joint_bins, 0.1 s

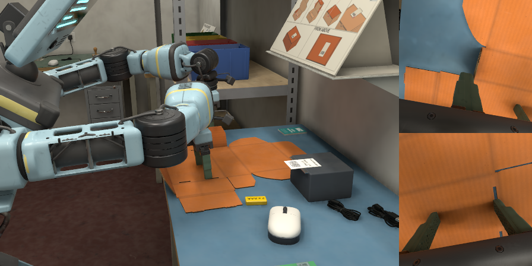R joints 127 9 -90 78 -94 89 -109, 580 -1 16, 11 0 -99, -5 -100 0, 89. L joints 136 24 -96 66 -85 90 -142, 663 188 73, 8 3 -100, -6 -100 -4, 0. Torso joints 269. Base. Camera 291 -1000 474, 26 91 -32, 96 -28 -3

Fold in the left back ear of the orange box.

128 128 128 128 128 128 128 206 126 123 128 128 127 126 132 0 128 128 128 128
